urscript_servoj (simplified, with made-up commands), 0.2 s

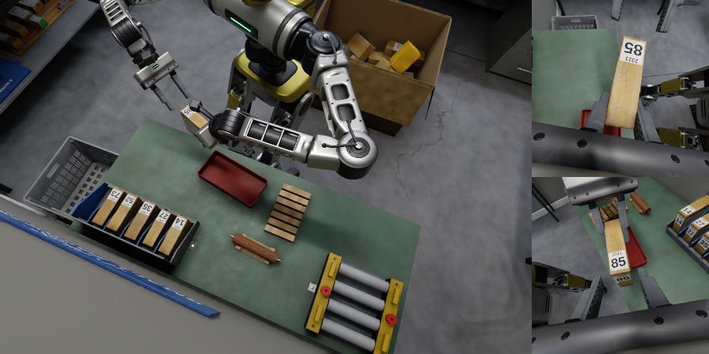R joints 58 53 -56 130 -84 63 -20, 339 -48 244, 2 73 -68, 100 -3 0, 50. L joints 92 55 -98 127 -77 49 -26, 343 60 202, -1 -61 -79, -100 3 0, 32. Torso joints 440. Base. Camera 608 490 987, -32 -23 -92, -66 75 4
right: servoj([1.0202, 0.9267, -0.9749, 2.2637, -1.4718, 1.1031, -0.3525])
right: rq_move(139)
left: servoj([1.6029, 0.9557, -1.7099, 2.2104, -1.3493, 0.8541, -0.4572])
left: rq_move(181)
set_torso([0.440])
set_base([0.000, 0.000, 0.0000])

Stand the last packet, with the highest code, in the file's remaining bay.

right: servoj([1.0124, 0.8947, -0.9992, 2.2548, -1.5148, 1.0924, -0.3359])
left: servoj([1.6023, 0.9571, -1.7092, 2.2101, -1.3473, 0.8536, -0.4598])
left: rq_move(191)
set_base([0.000, 0.000, 0.0003])
